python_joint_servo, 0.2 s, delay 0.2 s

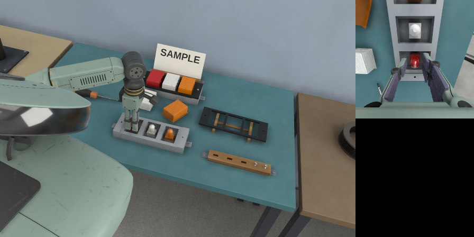R joints -70 101 77 115 74 96 32, 645 82 50, 0 0 -100, -98 -20 0, 36. Torso joints 609. Base. Camera -64 -344 894, 67 25 -70, 43 -90 10
arm.servo_j([-1.229, 1.769, 1.350, 2.009, 1.294, 1.679, 0.555])
arm.gripper.move(0.036)
torso.move(0.609)
base.move(0.000, 0.000, 0.000)

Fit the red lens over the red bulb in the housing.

arm.servo_j([-1.327, 1.830, 1.278, 2.038, 1.295, 1.691, 0.467])
arm.gripper.move(0.089)
